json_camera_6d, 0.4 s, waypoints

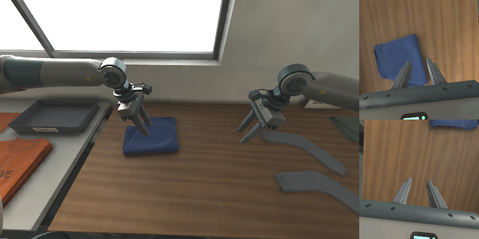R 262 64 551, -21 67 71, 4 -72 69, 46. L -140 38 575, 21 68 70, -4 72 -69, 46. Base. Head 2 46. Camera 1440, 0 -69 -72
{"right": {"position": [0.262, 0.064, 0.551], "rotation": [-0.977, -0.170, -0.128, 0.035, -0.721, 0.692], "gripper": 0.046}, "left": {"position": [-0.140, 0.038, 0.575], "rotation": [0.976, -0.118, -0.181, -0.041, 0.722, -0.691], "gripper": 0.046}, "base": [0.000, 0.000, 0.000], "head": [0.035, 0.803]}

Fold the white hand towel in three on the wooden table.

{"right": {"position": [0.262, 0.064, 0.552], "rotation": [-0.977, -0.172, -0.129, 0.035, -0.721, 0.692], "gripper": 0.046}, "left": {"position": [-0.139, 0.038, 0.576], "rotation": [0.977, -0.117, -0.180, -0.041, 0.722, -0.691], "gripper": 0.046}, "base": [-0.010, -0.086, 0.000], "head": [0.038, 0.804]}
